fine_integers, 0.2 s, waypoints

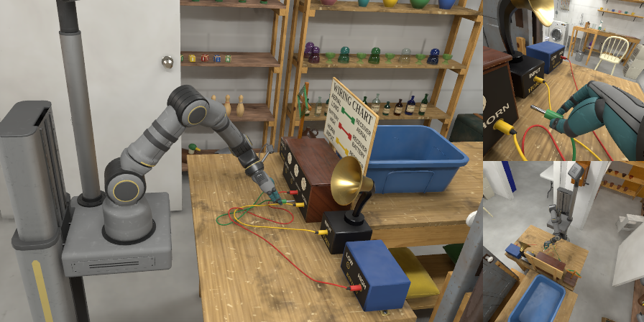R 524 91 90, 57 0 -82, 0 -100 0, 3, tips 14 29 104, 13 50 105, 6 38 53. Base. Camera 167 -993 847, 18 86 -48, 98 -17 6
52398,9130,8958,-29968,2,-9312,271,1433,2854,10437,1311,4964,10546,572,3807,5255,0,0,0

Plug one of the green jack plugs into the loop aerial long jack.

52394,9022,8969,-29970,-7,-9309,0,1499,3986,10053,1466,3886,10161,570,3810,5249,2,848,-1
